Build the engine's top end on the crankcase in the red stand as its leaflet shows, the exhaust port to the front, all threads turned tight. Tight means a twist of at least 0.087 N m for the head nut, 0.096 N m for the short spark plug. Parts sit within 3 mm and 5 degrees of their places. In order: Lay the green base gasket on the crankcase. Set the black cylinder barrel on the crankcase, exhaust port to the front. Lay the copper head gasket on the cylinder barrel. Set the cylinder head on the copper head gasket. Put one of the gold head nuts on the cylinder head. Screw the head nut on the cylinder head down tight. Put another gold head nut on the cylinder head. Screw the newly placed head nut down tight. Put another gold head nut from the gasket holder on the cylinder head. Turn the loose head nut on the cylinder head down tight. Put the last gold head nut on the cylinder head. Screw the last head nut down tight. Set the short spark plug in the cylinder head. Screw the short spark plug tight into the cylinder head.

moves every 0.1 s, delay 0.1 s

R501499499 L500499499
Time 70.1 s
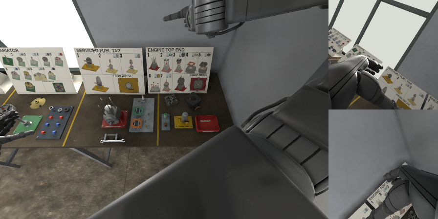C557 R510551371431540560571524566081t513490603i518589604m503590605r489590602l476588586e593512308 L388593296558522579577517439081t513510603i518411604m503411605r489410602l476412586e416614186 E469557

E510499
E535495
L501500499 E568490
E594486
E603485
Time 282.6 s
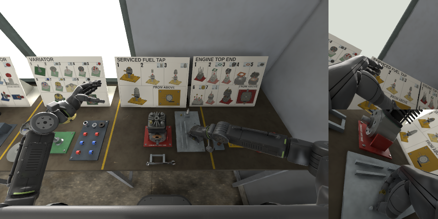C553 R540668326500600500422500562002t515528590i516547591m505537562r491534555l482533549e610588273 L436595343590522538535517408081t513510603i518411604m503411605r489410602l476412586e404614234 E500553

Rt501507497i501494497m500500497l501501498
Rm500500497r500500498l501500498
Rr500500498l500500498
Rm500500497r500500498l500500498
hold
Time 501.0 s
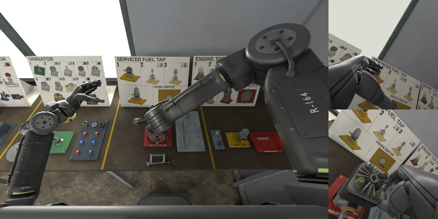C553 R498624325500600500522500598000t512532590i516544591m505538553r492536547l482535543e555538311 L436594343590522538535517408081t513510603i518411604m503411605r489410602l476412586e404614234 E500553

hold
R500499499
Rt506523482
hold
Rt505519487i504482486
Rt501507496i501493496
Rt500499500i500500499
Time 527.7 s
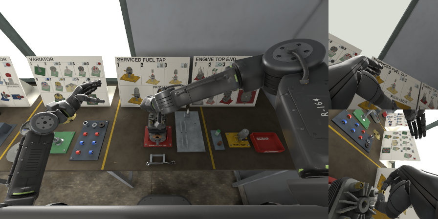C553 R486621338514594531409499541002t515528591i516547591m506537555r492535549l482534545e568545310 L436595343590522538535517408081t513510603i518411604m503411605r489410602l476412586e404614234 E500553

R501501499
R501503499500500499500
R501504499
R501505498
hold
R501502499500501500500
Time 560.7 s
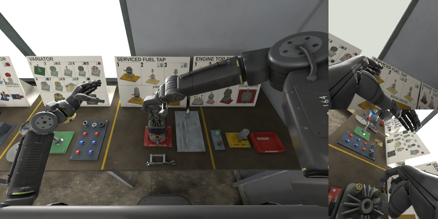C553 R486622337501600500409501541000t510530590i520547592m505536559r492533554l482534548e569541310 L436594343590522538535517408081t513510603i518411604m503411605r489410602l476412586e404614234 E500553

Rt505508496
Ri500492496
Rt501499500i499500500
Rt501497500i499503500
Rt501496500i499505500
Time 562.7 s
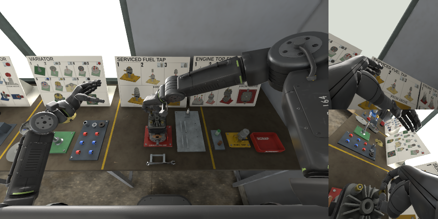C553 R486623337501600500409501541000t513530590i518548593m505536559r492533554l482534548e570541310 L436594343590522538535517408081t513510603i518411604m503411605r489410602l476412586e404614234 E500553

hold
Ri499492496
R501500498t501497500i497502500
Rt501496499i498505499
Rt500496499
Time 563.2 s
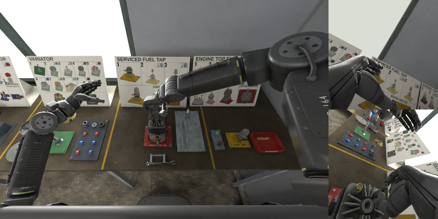C553 R486623337501600500409501541002t515529590i515549592m505536559r492533554l482534548e570541310 L436594343590522538535517408081t513510603i518411604m503411605r489410602l476412586e404614234 E500553

Rt496498500i503502500
Rt492500500i507499500
Rt491502500i509496500
Rt493504500i505496500
Rt499506500i501494499
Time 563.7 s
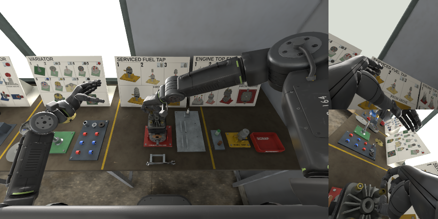C553 R486623337501600500409501541003t507527589i523550592m505536559r492533554l482534548e569541310 L436594343590522538535517408081t513510603i518411604m503411605r489410602l476412586e404614234 E500553

Rt504508499i496492498
Rt507509497i495491496
Rt507505498i496494497
hold
Rt507505497
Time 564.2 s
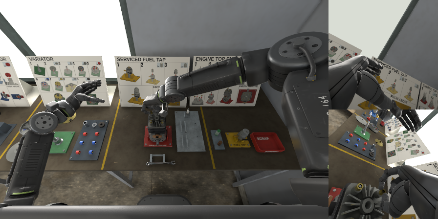C553 R486623337501600500409501541000t507532590i522546592m505536559r492533554l482534548e569541310 L436594343590522538535517408081t513510603i518411604m503411605r489410602l476412586e404614234 E500553

Rt507506497
Ri496493496
Rt507507496
hold
Rt505508495i499492495
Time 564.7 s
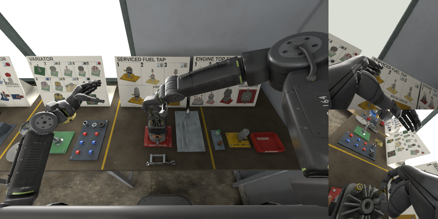C553 R486623337501600500409501541000t513530591i517548593m505536559r492533554l482534548e569541310 L436594343590522538535517408081t513510603i518411604m503411605r489410602l476412586e404614234 E500553

hold
Rt501499499i499501499
Rt501497499i500504499
Rt501496500i500504500
Rt498497500i502503500
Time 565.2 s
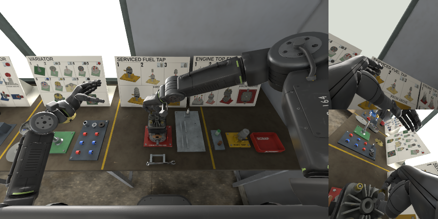C553 R486623337501600500409501541002t515529590i515550592m505536559r492533554l482534548e569541310 L436594343590522538535517408081t513510603i518411604m503411605r489410602l476412586e404614234 E500553

Rt493499500i505500500
Rt490502500i508497500
Rt491503500i507496500
Rt497505500i503495500
Rt503507499i498493498
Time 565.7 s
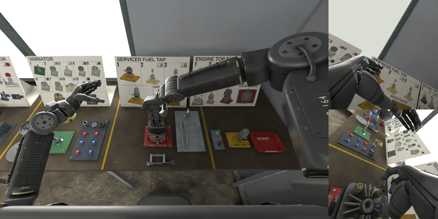C553 R486623337501600500409501541002t505528590i524549592m505536559r492533554l482534548e569541310 L436594343590522538535517408081t513510603i518411604m503411605r489410602l476412586e404614234 E500553

Rt507509497i495491496
Rt507506498i495493496
hold
Rt507505497
hold
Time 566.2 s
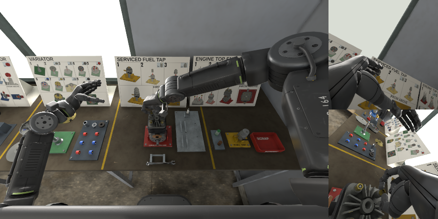C553 R486623337501600500409501541000t508531590i521546592m505536559r492533554l482534548e569541310 L436594343590522538535517408081t513510603i518411604m503411605r489410602l476412586e404614234 E500553

Rt506507496i497493496
Rt506507496
hold
Rt505508496
hold
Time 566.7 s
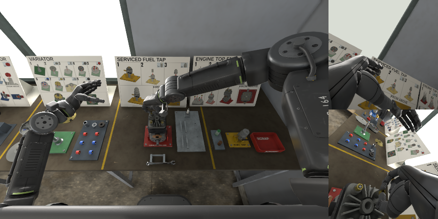C553 R486623337501600500409501541000t514530590i517548593m505536559r492533554l482534548e570541310 L436594343590522538535517408081t513510603i518411604m503411605r489410602l476412586e404614234 E500553

Rt502499499i498500499
Rt502497499i498503499
Rt501496499i498505499
Rt499497500i500504500
Rt495499500i504501500
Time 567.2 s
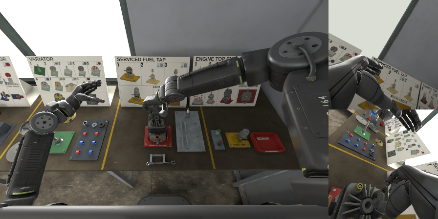C553 R486623337501600500409501541005t516527589i515552592m505536559r492533554l482534548e569541310 L436594343590522538535517408081t513510603i518411604m503411605r489410602l476412586e404614234 E500553

Rt491501501i508498500
Rt490503500i508496500
Rt494504500i504496500
Rt500506499i499494498
Rt506508498i496491497
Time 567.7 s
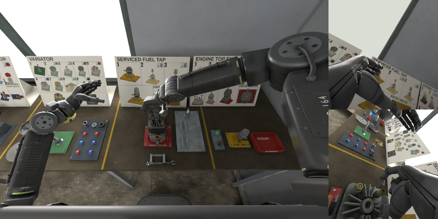C553 R486623337501600500409501541000t505529590i524549592m505536559r492533554l482534548e569541310 L436594343590522538535517408081t513510603i518411604m503411605r489410602l476412586e404614234 E500553

Rt507509497i495491496
Rt507505498i496494497
hold
hold
Rt507506497
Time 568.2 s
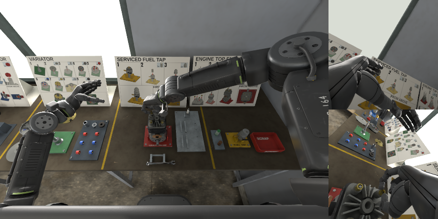C553 R486623337501600500409501541000t509531590i521546592m505536559r492533554l482534548e569541310 L436594343590522538535517408081t513510603i518411604m503411605r489410602l476412586e404614234 E500553

Rt507507496i497493495
hold
Rt506507496i496493496
hold
hold
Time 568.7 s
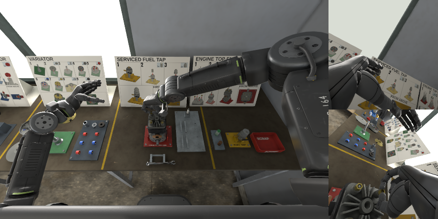C553 R486623337501600500409501541000t513530590i519548592m505536559r492533554l482534548e569541310 L436594343590522538535517408081t513510603i518411604m503411605r489410602l476412586e404614233 E500553

Rt502498499i500501499
Rt502496499i500504499
Rt501496499i500505499
Rt497498500i503503500
Rt492500500i506500500
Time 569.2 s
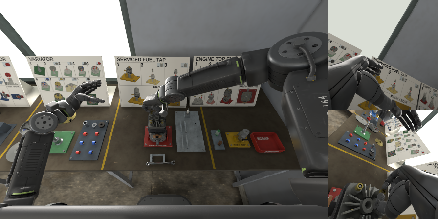C553 R486623337501600500409501541005t516527589i515551591m505536559r492533554l482534548e569541310 L436594343590522538535517408081t513510603i518411604m503411605r489410602l476412586e404614234 E500553

Rt490502500i508497500
R501500499t492503500i505496500
Rt498505500i502494499
Rt504508499i497492498
Rt507509498i495491497
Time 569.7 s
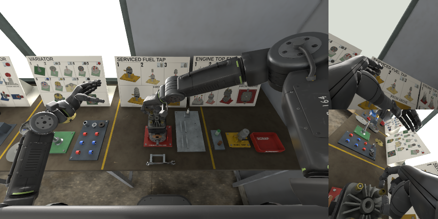C553 R486623337501600500409501541000t506530589i523547591m505536559r492533554l482534548e569542310 L436594343590522538535517408081t513510603i518411604m503411605r489410602l476412586e404614234 E500553

Rt507506498
hold
Ri496494496
Rt506506497
Rt507506496
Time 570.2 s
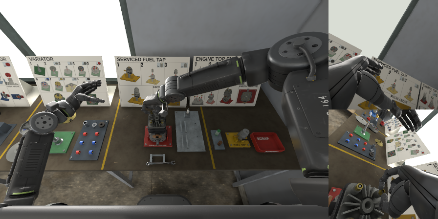C553 R486623337501600500409500541000t510531590i520547592m505536559r492533554l482534548e569541310 L436594343590522538535517408081t513510603i518411604m503411605r489410602l476412586e404614234 E500553

Rt506507496
Rt506507495i498492495
hold
Rt504508496
Rt501499500i500500499
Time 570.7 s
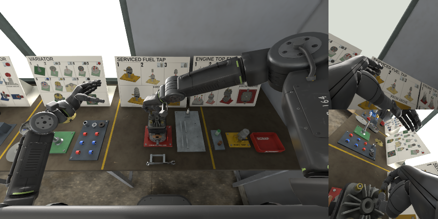C553 R486623337501600500409501541000t514530590i516548592m505536559r492533554l482534548e570542310 L436594343590522538535517408081t513510603i518411604m503411605r489410602l476412586e404614234 E500553

Rt501497500i500503500
Rt501496500i500505500
Rt498497500i501503500
Rt494499500i505501500
Rt491501500i508498500
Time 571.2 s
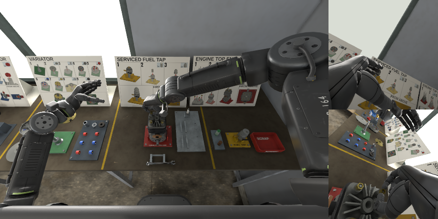C553 R486623337501600500409501541006t515526590i516552592m505536559r492533554l482534548e569542310 L436594343590522538535517408081t513510603i518411604m503411605r489410602l476412586e404614234 E500553

Rt491503500i507496500
Rt495504499i503495499
Rt502507499i499493498
Rt506509498i495491497
Rt507509497i495492496
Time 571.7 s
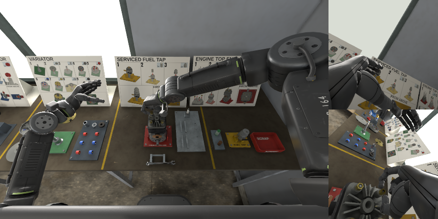C553 R486623337501600500409501541000t507532589i523546591m505536559r492533554l482534548e569542310 L436594343590522538535517408081t513510603i518411604m503411605r489410602l476412586e404614234 E500553

Rt506505498i496494497
Rt507505497
hold
Rt507506497
Rt507507496i497493495
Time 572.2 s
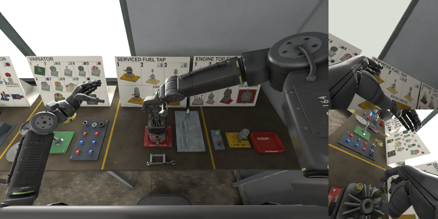C553 R486623337501600500409501541000t510531590i521546592m505536559r492533554l482534548e569541310 L436594343590522538535517408081t513510603i518411604m503411605r489410602l476412586e404614234 E500553

Ri496493495
Rt506507496
hold
Rt504508496i501492496
Rt501498500i500502500
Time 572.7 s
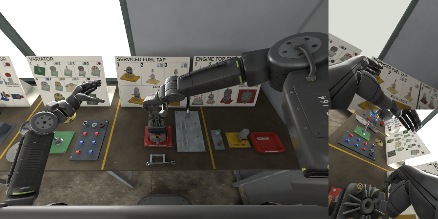C553 R486623337501600500409501541000t514530590i515548592m505536559r492533554l482534548e570542310 L436594343590522538535517408081t513510603i518411604m503411605r489410602l476412586e404614234 E500553

Rt501496499i499505499
Ri499504499
Rt496498500i503502500
Rt492500500i507499500
Rt490502500i509497500
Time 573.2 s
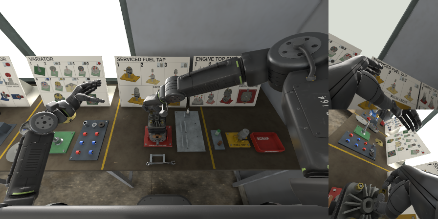C553 R486623337501600500409501541006t513526589i517552592m505536559r492533554l482534548e569542310 L436594343590522538535517408081t513510603i518411604m503411605r489410602l476412586e404614234 E500553

Rt493503500i505496500
Rt499505500i500494499
Rt505508498i496492497
Rt507510497i495491496
Rt506506498
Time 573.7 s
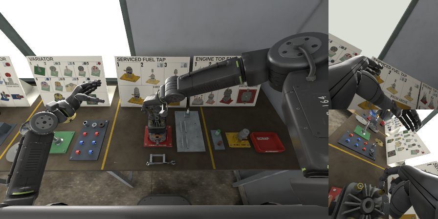C553 R486623337501600500409501541000t507532589i522546591m505536559r492533554l482534548e569542310 L436594343590522538535517408081t513510603i518411604m503411605r489410602l476412586e404614234 E500553

Rt506505498
Rt507505497
Rt507506497
Ri496493496
Rt507507496
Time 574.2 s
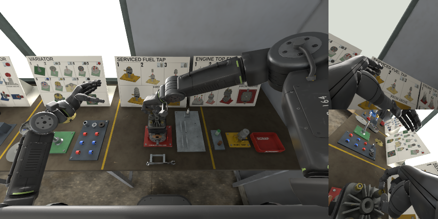C553 R486623337501600500409501541000t510531590i522546592m505536559r492533554l482534548e569541310 L436594343590522538535517408081t513510603i518411604m503411605r489410602l476412586e404614234 E500553

hold
Ri498492495
Rt505508496
Rt502498499i497501499
Rt502496499i498504499
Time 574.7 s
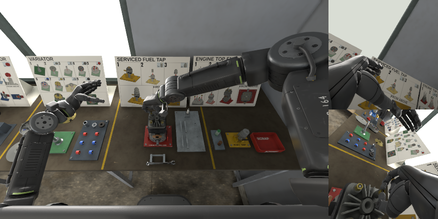C553 R486623337501600500409501541000t514530590i517548593m505536559r492533554l482534548e569542310 L436594343590522538535517408081t513510603i518411604m503411605r489410602l476412586e404614234 E500553

Rt501496500
Rt498497500i502503500
Rt493499500i505500500
Rt490502500i508498500
Rt491503500i506497500
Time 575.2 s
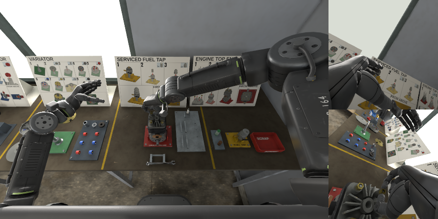C553 R486623337501600500409501541006t513526589i518552592m505536559r492533554l482534548e569542310 L436594343590522538535517408081t513510603i518411604m503411605r489410602l476412586e404614234 E500553

Rt497505500i503495499
Rt503507499i498493498
Rt507509498i495491497
Rt507506498i495493497
Rt507505498
